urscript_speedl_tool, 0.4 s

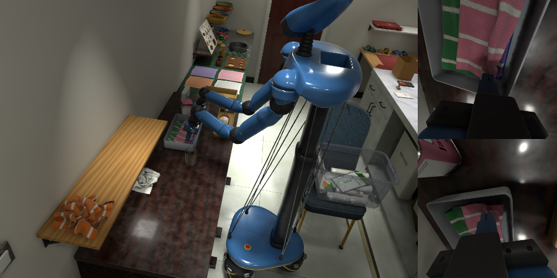R -10 1182 1934, -23 97 4, 96 23 -15, 2. L -51 1183 1678, -23 97 3, 96 23 -16, 2. Base. Camera 1247, 4 57 82, 100 -7 0

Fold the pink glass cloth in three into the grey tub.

speedl(in_tool([0.000, 0.015, 0.032, -0.04, 0.01, 0.00]), a=5) # right
rq_move(249) # right
speedl(in_tool([0.000, 0.016, 0.032, -0.04, 0.01, 0.00]), a=5) # left
rq_move(248) # left
set_base([0.000, 0.000, 0.000])
